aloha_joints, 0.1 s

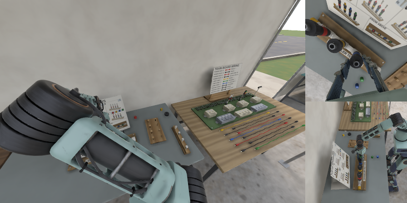R joints -64 42 -45 101 38 52 129, 464 260 158, 1 2 -100, 80 -60 0, 47. Torso joints 406. Base. Camera 1 106 754, 74 -27 -62, -34 -94 0
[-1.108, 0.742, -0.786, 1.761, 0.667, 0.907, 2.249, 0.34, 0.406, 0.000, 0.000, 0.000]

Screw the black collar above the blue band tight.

[-1.158, 0.786, -0.867, 1.754, 0.733, 0.950, 2.598, 0.26, 0.406, 0.000, 0.000, 0.000]
